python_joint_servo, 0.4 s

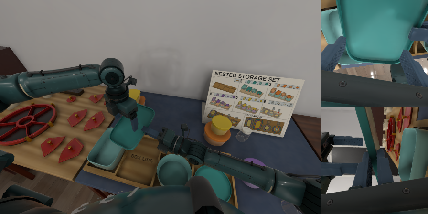R joints 47 22 -88 95 45 9 79, 400 159 170, 23 97 -1, 25 -7 -97, 10. L joints 80 59 -81 120 85 -93 39, 391 233 211, 0 1 -100, -37 -93 -1, 90. Torso joints 421. Base. Head 15 43. Camera 110 21 594, 71 19 -68, 25 -97 0
right.servo_j([0.823, 0.379, -1.531, 1.660, 0.788, 0.155, 1.372])
right.gripper.move(0.010)
left.servo_j([1.395, 1.022, -1.420, 2.089, 1.486, -1.621, 0.676])
left.gripper.move(0.090)
torso.move(0.421)
base.move(0.000, 0.000, 0.000)
head.move(0.258, 0.752)

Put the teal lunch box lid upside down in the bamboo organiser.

right.servo_j([0.816, 0.397, -1.554, 1.649, 0.894, 0.223, 1.520])
right.gripper.move(0.000)
left.servo_j([1.374, 0.973, -1.426, 2.077, 1.463, -1.607, 0.826])
